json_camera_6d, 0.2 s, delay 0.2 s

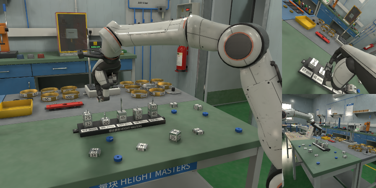R -159 23 972, 1 96 28, -38 -25 89, 15, tips 24 42 155, 25 92 156, 9 64 89, -14 60 80, -31 60 72. Base. Camera 1219, 1 -96 -29
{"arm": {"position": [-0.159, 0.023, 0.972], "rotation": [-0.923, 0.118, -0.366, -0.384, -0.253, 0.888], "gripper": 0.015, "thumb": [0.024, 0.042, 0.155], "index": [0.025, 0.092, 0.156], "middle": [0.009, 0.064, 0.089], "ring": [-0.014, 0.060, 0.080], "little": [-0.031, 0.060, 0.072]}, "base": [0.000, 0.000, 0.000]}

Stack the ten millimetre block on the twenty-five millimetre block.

{"arm": {"position": [-0.220, 0.046, 0.973], "rotation": [-0.927, 0.105, -0.361, -0.376, -0.259, 0.890], "gripper": 0.000, "thumb": [0.024, 0.048, 0.153], "index": [0.025, 0.088, 0.155], "middle": [0.009, 0.064, 0.089], "ring": [-0.015, 0.060, 0.080], "little": [-0.030, 0.059, 0.072]}, "base": [0.000, 0.000, 0.000]}
